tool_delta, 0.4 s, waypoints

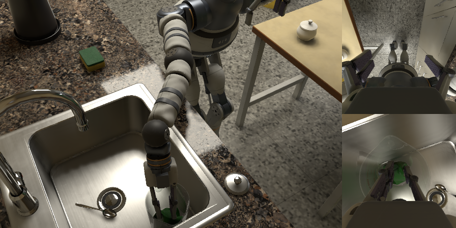R -10 853 391, 11 87 -48, -98 2 -18, 26. L 310 617 954, 0 100 0, -86 0 -50, 120. Camera 960, 0 76 65, 100 -1 0

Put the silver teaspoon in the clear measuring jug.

R520516415493503539500
